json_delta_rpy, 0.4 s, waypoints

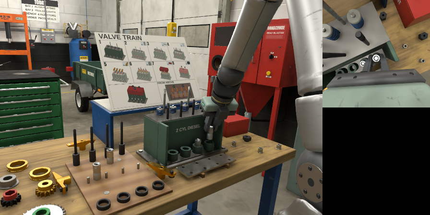R 502 -227 89, 40 -14 -91, -34 -94 0, 20. Base. Camera -55 367 366, 80 -54 -26, -55 -83 4

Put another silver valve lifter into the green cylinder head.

{"arm": {"position": {"x": -0.4, "y": -0.2, "z": -3.7}, "rotation": {"roll": -0.1, "pitch": -0.1, "yaw": 0.0}, "grip": 0.00}, "base": {"forward": 0.0, "left": -0.1, "turn_left": 0.0}}
